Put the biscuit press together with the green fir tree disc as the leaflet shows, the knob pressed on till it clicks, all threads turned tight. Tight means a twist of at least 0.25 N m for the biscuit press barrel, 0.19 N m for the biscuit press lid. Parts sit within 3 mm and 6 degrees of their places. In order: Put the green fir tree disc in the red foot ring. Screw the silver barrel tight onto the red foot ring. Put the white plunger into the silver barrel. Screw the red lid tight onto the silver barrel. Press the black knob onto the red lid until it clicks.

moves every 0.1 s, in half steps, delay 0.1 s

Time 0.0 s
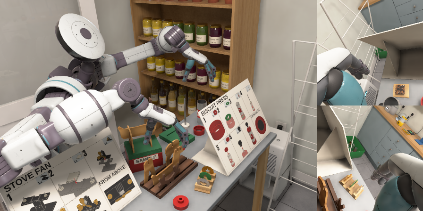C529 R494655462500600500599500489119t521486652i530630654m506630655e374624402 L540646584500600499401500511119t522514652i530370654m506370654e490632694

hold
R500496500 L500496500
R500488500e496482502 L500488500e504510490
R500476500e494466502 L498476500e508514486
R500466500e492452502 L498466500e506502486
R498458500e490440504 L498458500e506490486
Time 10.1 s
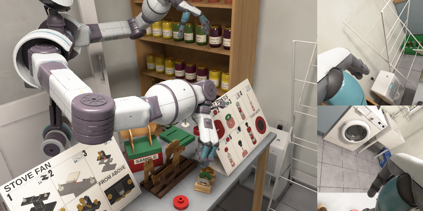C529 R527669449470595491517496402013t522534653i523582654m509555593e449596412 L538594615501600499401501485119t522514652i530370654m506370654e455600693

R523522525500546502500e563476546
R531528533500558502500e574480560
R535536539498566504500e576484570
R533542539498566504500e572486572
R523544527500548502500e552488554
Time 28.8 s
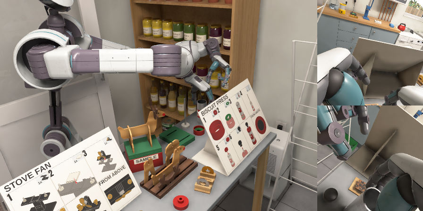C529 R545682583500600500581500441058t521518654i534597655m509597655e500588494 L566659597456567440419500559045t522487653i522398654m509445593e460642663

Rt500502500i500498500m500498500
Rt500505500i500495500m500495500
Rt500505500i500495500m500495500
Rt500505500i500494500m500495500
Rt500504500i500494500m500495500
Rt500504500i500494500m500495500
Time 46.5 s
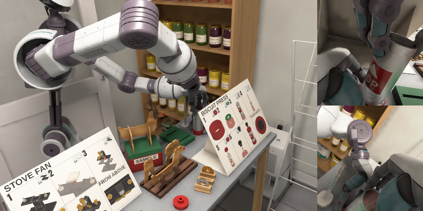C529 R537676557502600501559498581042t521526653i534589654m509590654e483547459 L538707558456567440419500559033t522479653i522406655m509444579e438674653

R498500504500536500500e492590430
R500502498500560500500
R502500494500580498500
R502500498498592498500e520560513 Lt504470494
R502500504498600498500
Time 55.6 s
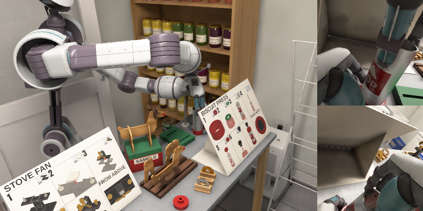C529 R536677557499600499495499400042t521527653i534588654m508590654e500577491 L538707558456567440419500559033t522479653i522406655m509444579e438674653

R502502498498604502500
R502500496498604502500
R500500498500606502500
R500500498500596502500
R500500498500574502500e491512462
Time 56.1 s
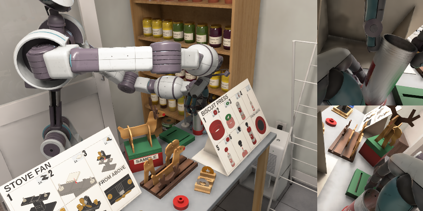C529 R537677557499600500410499457042t521526653i534588654m508590654e500587488 L538707558456567440419500559033t522479653i522406655m509444579e438674653

R500500498502548502500
R500500500502522502500
hold
hold
hold
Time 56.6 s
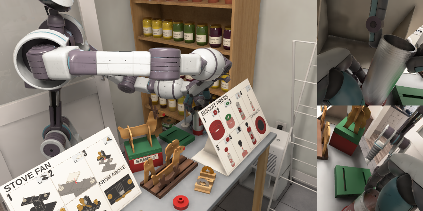C529 R537677557498600501401498485042t521526653i534588654m508590654e499588485 L538707558456567440419500559033t522479653i522406655m509444579e438674653

Rt502518496i499491498m500491497
R498500500500500500500t500503500i500498500m500498500
Rt500499500i500501500m500501500
hold
Ri500501500m500501500
R500500500500496500500t500500499i500501500m500501500
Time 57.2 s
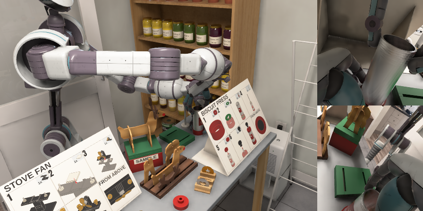C529 R537677557498600501401498485046t521524653i534590655m508591655e499588484 L538707558456567440419500559033t522479653i522406655m509444579e438674653

R500500500500476500500t500497500i500505500m500504500
R500500500500452500500t500494500i500507500m500507500
R500500502498424500500i500505500m500505500
R500498502498404500500m501502500
R500498502498398500500t501500500e505464534
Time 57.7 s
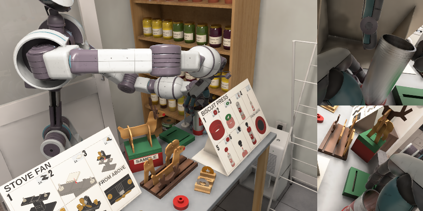C529 R537677557497600501423498437058t521518653i534596655m509597655e500585492 L538707558456567440419500559033t522479653i522406655m509444579e438674653

R500498500498396498500
R500498500498394498500t500502500m500499500
R498498500498394500500t500501500
R498500500500396500500e491452478
R500500500500396498500
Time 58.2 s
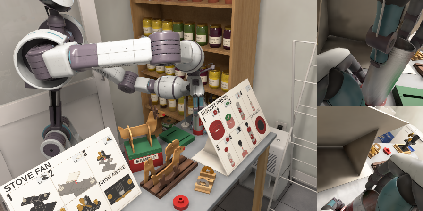C529 R537677557498600498509498400056t521519653i534596655m509596655e499574491 L538707558456567440419500559033t522479653i522406655m509444579e438674653

R498498500500396498500
R496500498500396498500
R498498498502396498500e476458427
R498498498502394500500
R498498500502394500500
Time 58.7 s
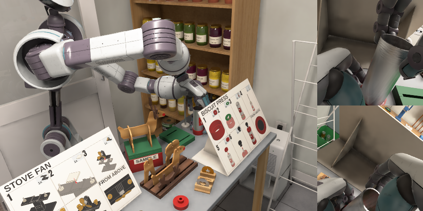C529 R537677557500600497583498444056t521519653i534596655m509596655e496565480 L538707558456567440419500559033t522479653i522406655m509444579e438674653

R498498500504396500500e459478403
R498498498504396500500
R498498498504396500500e455480415
R498498496504402502500
R500498498504410502500e473454477
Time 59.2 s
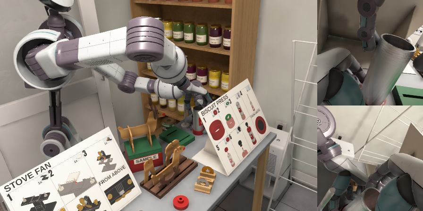C529 R536677557502600497593499537056t521519653i534596655m509596655e486558458 L538707558456567440419500559033t522479653i522406655m509444579e438674653

R500498500504422502500e486450504
R502496500504440502500e494458516
R502500498504464502500
R502496498504486500500e498486508
R502496500502496500500
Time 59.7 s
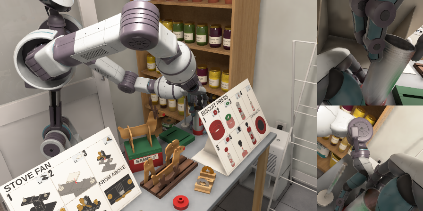C529 R537677557503600500559498580056t521519653i534596655m509596655e483547459 L538707558456567440419500559033t522479653i522406655m509444579e438674653

hold
hold
Ri499499500m500499500
Rt500504500i499496500m500496500
Rt500505500i500495500m500495500
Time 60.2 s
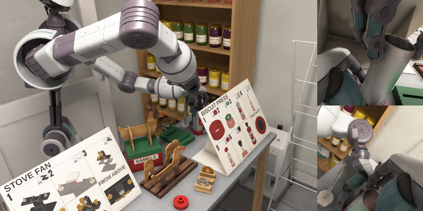C529 R537677557502600501559498581056t521519653i534596655m509596655e483547459 L538707558456567440419500559033t522479653i522406655m509444579e438674653

Ri500495500m500495500
Rt500504500i500495500m500494500
Rt500503500i500495500m500499500
Rt500499500i500499500m500499500
Rt501511498i500496499m500494498
Rt502522496i499491498m499489497
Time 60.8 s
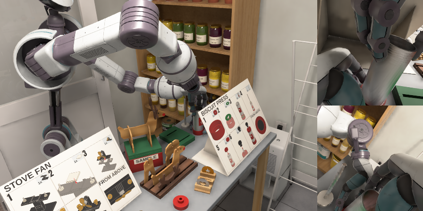C529 R537677557502600501559498581046t521523653i534590655m509591655e483547459 L538707558456567440419500559033t522479653i522406655m509444579e438674653

Rt502530493i498486497m499485495
Rt502528493
R498502502500514500500t502529493i498484497m500484495
R498502502500538500500e490594424
R500502498498562500500
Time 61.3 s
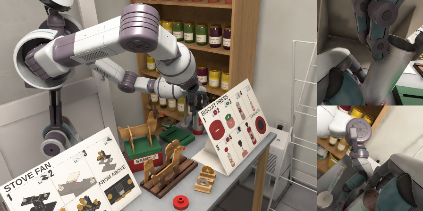C529 R536677558502600500569498572042t520526653i534588655m509590654e482555453 L538707558456567440419501559033t521479653i522406655m509444579e438674653

R502502494500582500500
R502502500500594498500
R502502502498602498500
R502502504498604498500e546524581
R502502502496604498500
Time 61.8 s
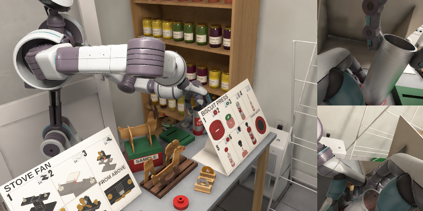C529 R537677557501600500600499503042t520526653i534588655m509590654e485571452 L538707558456567440420500559033t522479653i522406655m509444579e438674653

R500502502496606500500
R500502502496606500500e543526601
R500502500496604500500t504529492e537516603
R500502502496604500500
R500502502496606502500e523522583
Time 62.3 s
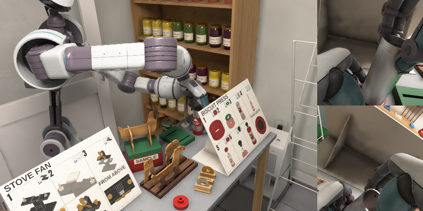C529 R537677557501600500558499419042t521526653i534588655m509589654e496576476 L538707558456567440419500559033t522479653i522406655m509444579e438674653

R502502500496606502500e517496584
R502502498496604502500e512482576
R500502500498604502500e510496554
R500502500498606502500
R502502498498606502500
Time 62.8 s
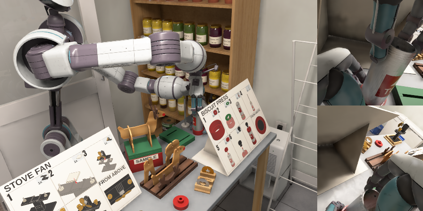C529 R536677557499600499455499411042t521526653i534588655m509589654e500579494 L538707558456567440419501559033t522479653i522406655m509444579e438674653

R502502498500606502500e500534488
R500502498500606502500
R500502498502594502500
R500502498502570502500
R500500498502544502500
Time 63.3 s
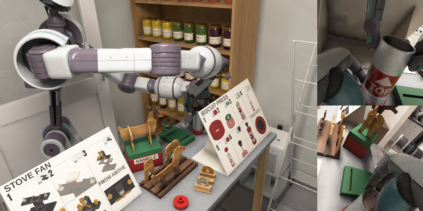C529 R537677557499600500404499472042t521526653i534588655m509589654e500586489 L538707558456567440419500559033t522479653i522406655m509444579e438674653

R500500500502520502500
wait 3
Rt502517497i499492498m500492498
Rt500502500i500499500m500499500
Rt500499500i500501500m500501500
hold
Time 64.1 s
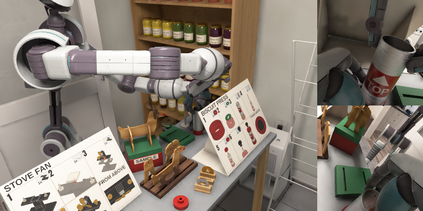C529 R537677557498600501401499485044t521524653i534589655m509590655e499587485 L538707558456567440419500559033t522479653i522406655m509444579e438674653

Rt500500499i500501500m500501500
R498502500500496500500i500501500m500501500
R500502500500476500500t500496500i500505500m500504500
R500500502500452500500t500494501i500508500m500506500e507486534
R500500502498426500500i500506500
R500500502498406500500t500499500m500502499
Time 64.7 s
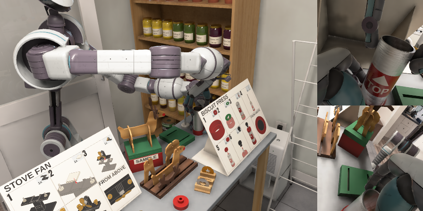C529 R537677557498600501408499461056t521519653i534596655m509596655e500585490 L538707558456567440419500559033t522479653i522406655m509444579e438674653

R498500502498396500500
R498500500498394498500i500499500e501460520
R500498500498396498500t500501500
R500498500498396498500
R498500500500394500500
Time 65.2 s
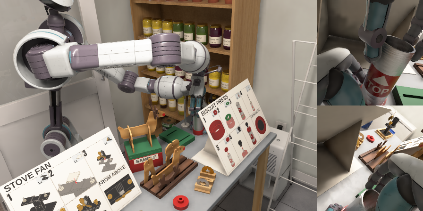C529 R537677557498600499470498405056t521519653i534596655m509596654e500578494 L538707558456567440419500559033t522479653i522406655m509444579e438674653

R498500498500394500500e489450466
R498500498500396498500
R498498500502396498500
R496500500502396500500
R496500498502396500500e471496399
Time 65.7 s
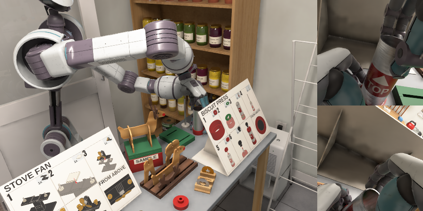C529 R537677557500600497571498429056t521520653i534596655m509596654e496564480 L538707558456567440419500559033t522479653i522406655m509444579e438674653

R498500498502396498500
R498500498504396498500
R498496500504394500500
R496498498504396502500e453482415
R498498496504402502500
